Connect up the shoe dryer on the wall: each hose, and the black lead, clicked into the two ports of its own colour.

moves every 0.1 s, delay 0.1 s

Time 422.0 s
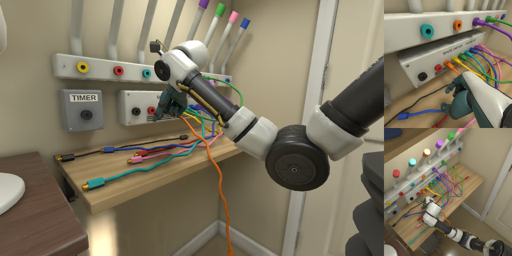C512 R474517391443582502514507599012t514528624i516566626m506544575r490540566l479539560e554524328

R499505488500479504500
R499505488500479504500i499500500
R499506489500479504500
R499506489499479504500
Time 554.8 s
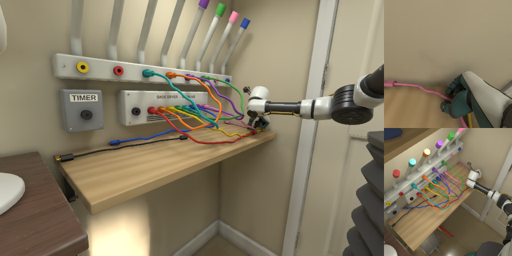C512 R581541484472585545589504546011t515528625i515565625m506544575r490541566l479539560e621502385

hold
Rt500507500i500497501
hold
Rt500507499i500496500
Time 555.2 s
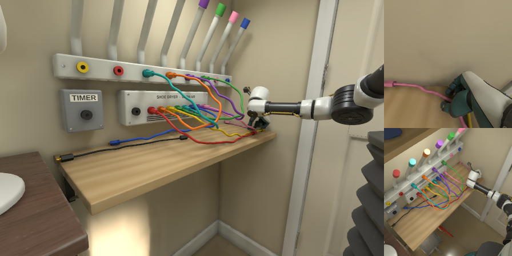C512 R581541484472585545589504546005t515534625i515563626m506544575r490541566l479539560e621502385

Rt500506500i500494500
Rt500505500i500494500
Rt500504500i500494500
Rt500506500i501493500
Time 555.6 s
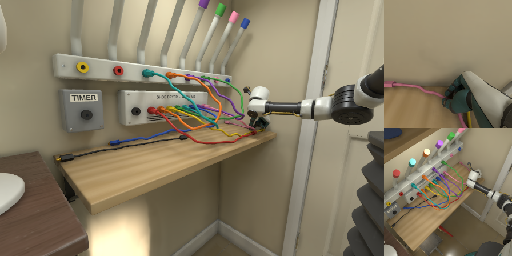C512 R581541484472585546589504546000t515538625i516557626m506544575r490541566l479539560e621502385

Rt500506500i501493499
Rt500507499i501492498
Rt500508499i500496499
Rt501509497i502491498m500500499
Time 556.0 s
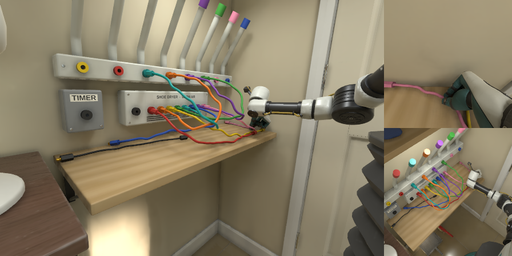C512 R581541484472585546589504546000t515539626i516554626m506544575r490541566l479539560e621502385

Rt502515494i503485495m500500497r500500497l500500498
Rt502520493i504478492l501500497
Rm500500497r500500497
Rm500500497r500500497l501501497
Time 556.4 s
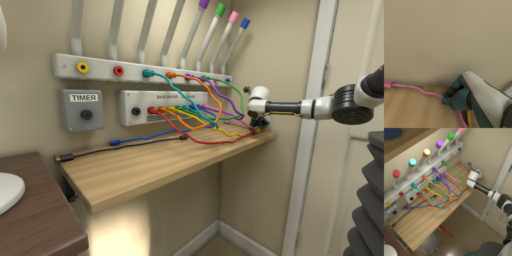C512 R581541484472585546589504546000t515540626i516553626m506544571r490540563l479539557e621502385

Rm500500497
Rm500500497r500500497l500500498
Rm500500497r500500497l500500498
Rm500500497l500500498
Rm500500497r500501497l500501498
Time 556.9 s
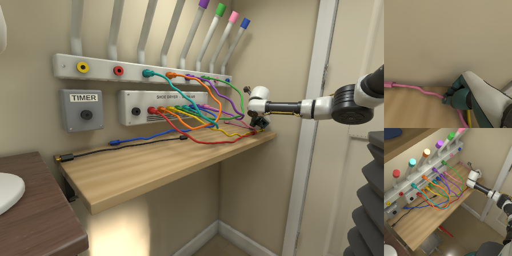C512 R581541484472584546589504546000t515540626i516553626m506544566r491541558l479540553e621502385

Rm500500497l500501498
hold
Rm500501498r499501499l500501499
hold
Rr499501499
R500498499500500500500r500501499
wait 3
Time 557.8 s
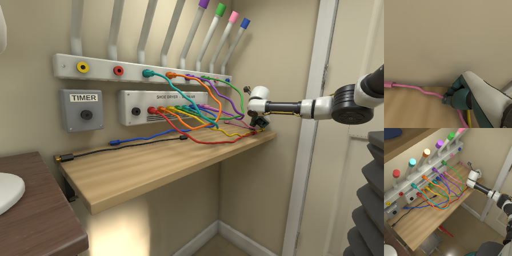C512 R581541484472585546589504546000t515540626i516552626m506545563r490543556l478542551e621502385

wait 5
Rt502517494i503484494m500500501r500500501
R500501499t501506497i501495498m500499505r500498503l501498503
Rt500495498i499506499m500500506r500498505l500499505
R501501498t499492498i498510499m500498508r500498508l501498507
Rt500491498i498511499m500500507l500499505
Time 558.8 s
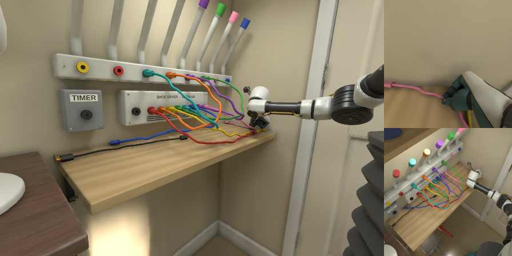C512 R581541484472584546589504546000t515537625i517555625m506544568r490541560l478540555e621502385

Ri498509500m500499504r500500504l501499503
R501499499t500497500m500500502r500500502
Rt500500501i499504501m500500501r500501503l500500501
hold
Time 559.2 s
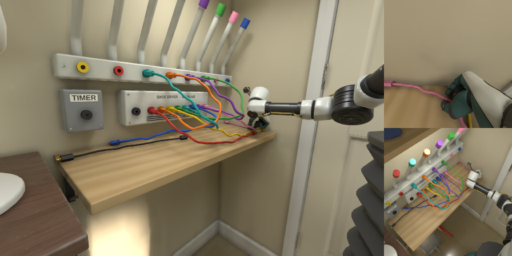C512 R580541484472585546589504546007t515530624i515562624m506543574r490540565l479539559e620502385

hold
Ri499503501
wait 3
Ri499502502
hold
Rr499500500
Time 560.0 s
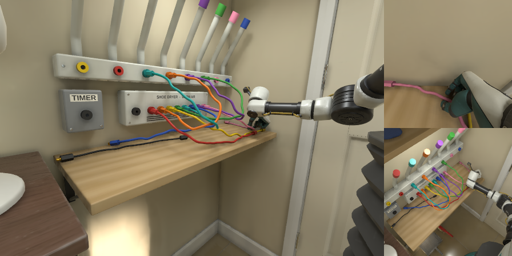C512 R580541484472584546589504546007t515531625i515562626m506543574r490541567l478539560e621502385

Rr500500499
hold
Rt500505500i501494500
Ri501493500
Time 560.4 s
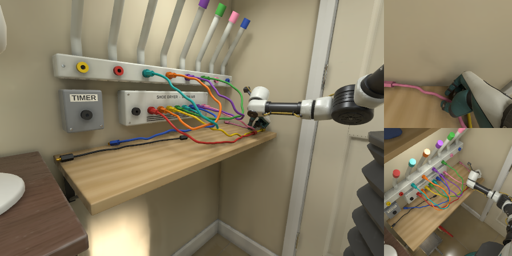C512 R581541484472584546589504546003t515533625i516559627m506543574r490541566l478539560e621502385

Rt500505500i501492499
Rt500505500i501492499
Rt500505500i501493499
Rt500505500i501493499
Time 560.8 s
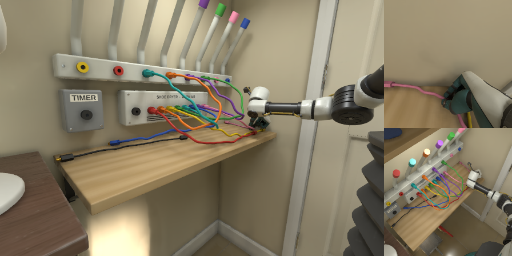C512 R581541484472584546589504546000t515537625i516554626m506543574r490541566l478539560e621502385

Rt499506499i500497499
Rt500505499i501495499
Rt500506498i501492498m500500498r500500498l501500499
Rm500500497r500500497l501500498
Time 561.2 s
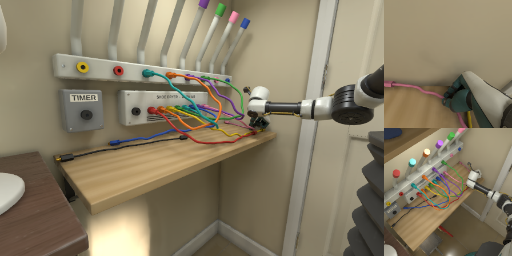C512 R581541484472584546589504546000t515538625i517554626m506544574r490541566l479539559e621502385

Rt500507498m500500497r500500497l500500497
Rm500500497r500500497
hold
Rl500500499
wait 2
R498500497499498500500i501491497m500500499r500501499l501501499
R495500493497495499500t500508497m500500498
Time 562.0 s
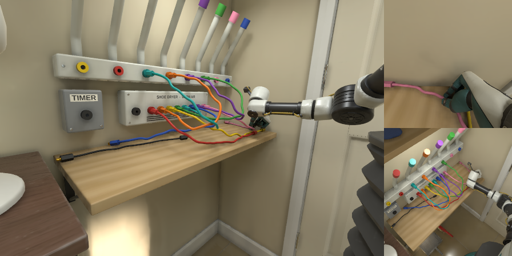C512 R581541484472584546589504546000t515538625i516554626m506544570r490541562l478539556e621502385

R492500489496493498500r500501499
R490500487496492498500r500500499l500500499
R488499485497489498500
R486499484497485498500
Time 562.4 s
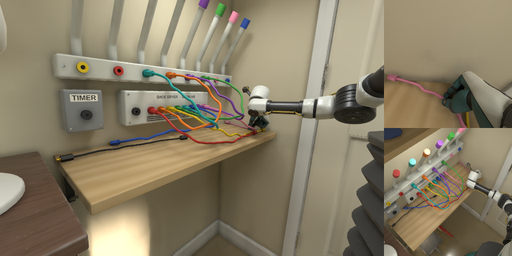C512 R578541481470587540585505553000t515538625i516554626m506544568r490541561l479540555e624501385

R483500482497482497500
R482500482496482497500t500508498
R481500482497481498500
R482500483497481498500
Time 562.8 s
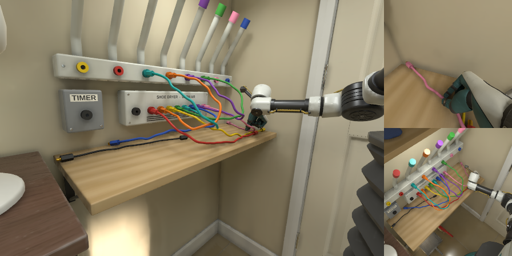C512 R571541474465589529570504572000t515538625i516554626m506544568r490541560l479540554e629498385

R483500483497482498500m500500499
R485500483498483498500
R486500483498484499500
R488500483499484499500
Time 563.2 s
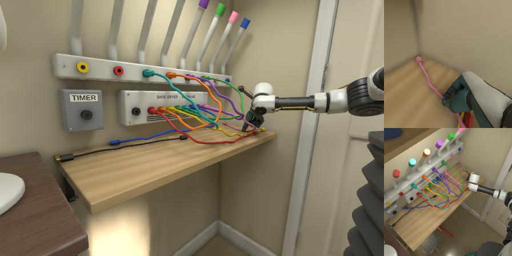C512 R565541468462591519553504585000t515538625i516554626m506544567r490541560l479540554e634494386

R488501483499485500500
R488501483499485499500
R491500483499488500500
R496500484
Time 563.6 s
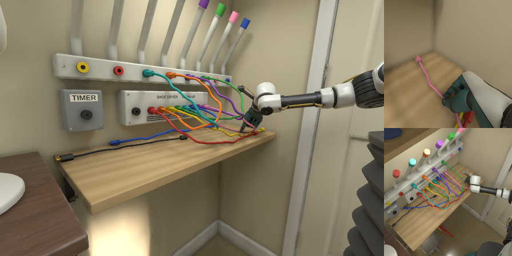C512 R561541463461591511537505593000t515538625i516555626m506544567r490541560l479540554e638488388

R501500485
R502500486
R502501488
hold
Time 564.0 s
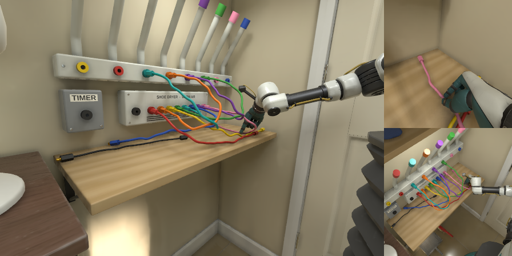C512 R561541459460591511535505593000t515538625i516555626m506544567r490541560l479540554e641478390

R501501495
hold
hold
hold
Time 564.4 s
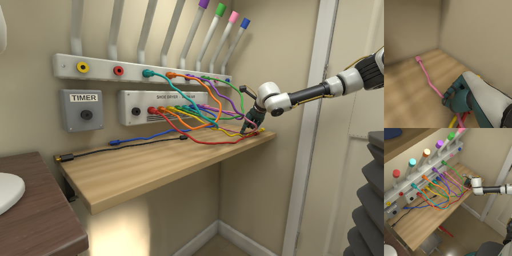C512 R561541458460591511535505593000t515538625i516555626m506544567r490541560l479540554e641476391

R500501495
R499501494 B500498499
R497501491 B500495499
R495501490 B500492498
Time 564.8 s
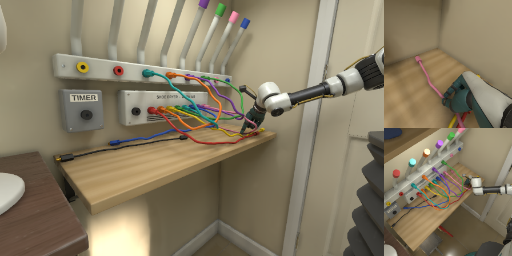C512 R561541458460591511535505593000t515538625i516555626m506544567r490541560l479540554e642478391

R493501488499499500500 B500490498
R492501486 B500488497
R490501484500499499500 B499487496
R489501483500499499500 B499485496
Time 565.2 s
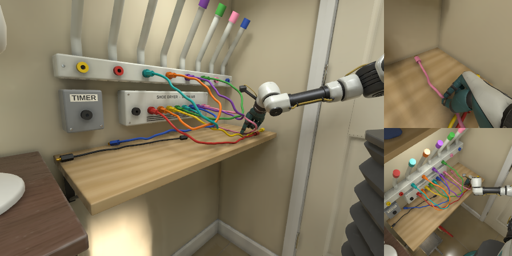C512 R561541458460591510535505593000t516538625i516554626m506544567r490541560l479540554e644485392

R488501482 B499484496
R488501481500498500500 B500483496
R487501481 B500484495
R487501482 B500484495
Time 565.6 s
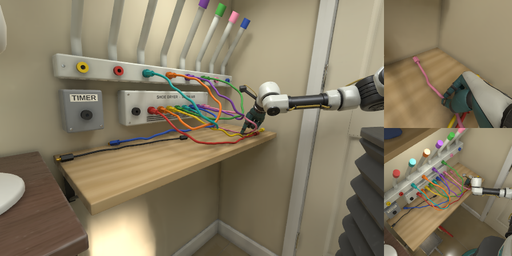C512 R562541458460591510535505594000t516538625i516554626m506544567r490541560l479540554e646496393

R487500482 B499484495
R489501483500499499500 B499485496
R490501484 B500486497
R491501486 B500488497
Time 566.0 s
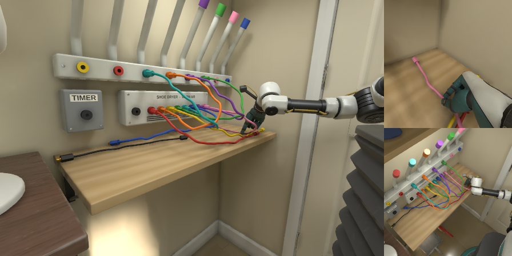C512 R562541458460591510535505593000t516537625i516553626m506544567r490541560l479540554e645505393

R492501488500499500500 B500490497
R494500491 B500492498
R496500493 B500494499
hold
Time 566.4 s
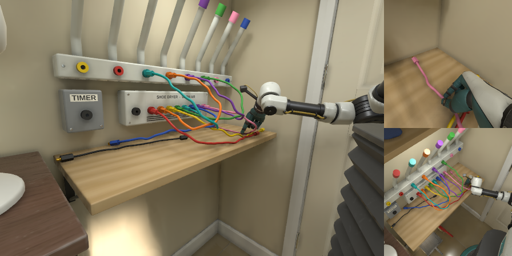C512 R562541458460591510535505594000t516537625i516553626m506544567r490541560l479540554e644509394

hold
hold
R500498499
R500498499
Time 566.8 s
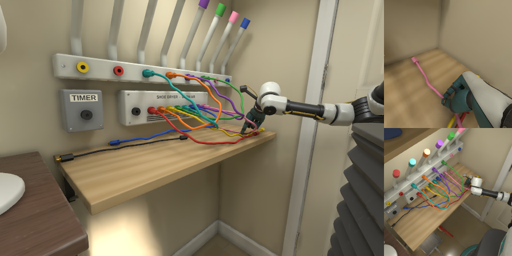C512 R562541458460591510535505594000t516538625i516554626m506544567r490541560l479540554e644510394

hold
hold
R499499498500501500500i501492498
Rt499502499i500498499m500500503r500500502l500500502
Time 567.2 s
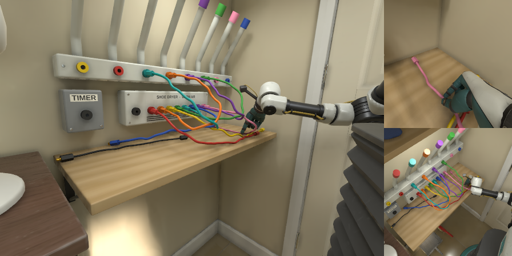C512 R562541458460591510535505593000t516538625i516553626m506544567r490541560l479540554e644510393

R499499498500501500500t499495499i499506499m500500506r499500503l500500503
R498499500500501500500t499492499i499511499m500500506r499500504l500500503
R496499510501503503500t499492499i499512498m500500504r500500502
R493499521503505506500i499510499m500500502r500500502l500500502
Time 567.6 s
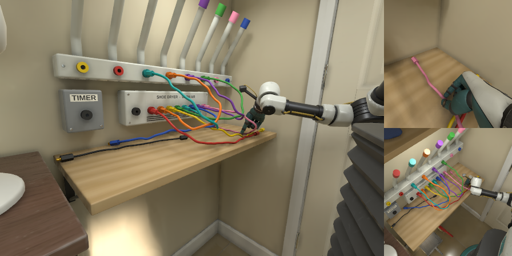C512 R561541458460591510537505593004t515532624i516560625m506543573r490541564l478540557e642512393

R491499530504507508500t500498500i499504500
R490499532505507508500i500500501
R491498535504507507500r500499501l501499501
R493498537504506506500
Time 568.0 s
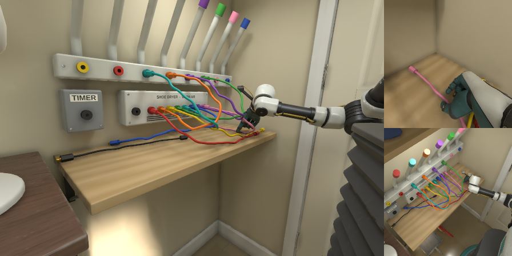C512 R557541471452586519544505589010t515529624i515565625m506543574r490541565l478540559e635514393

R495498540503506506500
R495499539503506505500
R495498536502505504500
R494498531502505502500
